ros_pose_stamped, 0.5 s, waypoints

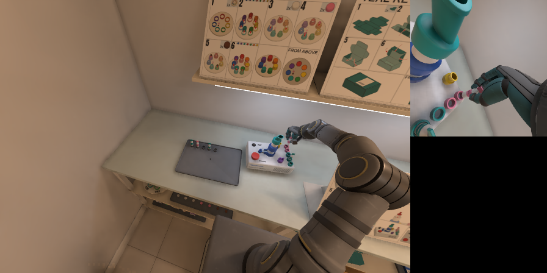R 632 -94 132, 7 -15 -99, 91 41 0, 8, tips 13 29 104, 20 49 105, 5 49 105. Base. Head 17 49. Camera 15 181 735, 63 19 -75, 29 -96 0
pose: {position: {x: 0.6321, y: -0.0944, z: 0.1317}, orientation: {x: 0.539, y: 0.838, z: -0.045, w: 0.074}}
gripper: {position: 0.0075}
thumb: {thumb_x: 0.0126, thumb_y: 0.0285, thumb_z: 0.1044}
index: {index_x: 0.0202, index_y: 0.0487, index_z: 0.1053}
middle: {middle_x: 0.0055, middle_y: 0.0487, middle_z: 0.1048}
base: {forward: 0.0000, left: 0.0000, turn_left: 0.000}
head: {pan: 0.299, tilt: 0.849}

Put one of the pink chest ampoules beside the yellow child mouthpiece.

pose: {position: {x: 0.6302, y: -0.0950, z: 0.1257}, orientation: {x: 0.571, y: 0.818, z: -0.027, w: 0.062}}
gripper: {position: 0.0000}
thumb: {thumb_x: 0.0136, thumb_y: 0.0356, thumb_z: 0.1030}
index: {index_x: 0.0192, index_y: 0.0441, index_z: 0.1039}
middle: {middle_x: 0.0053, middle_y: 0.0462, middle_z: 0.1041}
base: {forward: 0.0000, left: -0.0002, turn_left: 0.000}
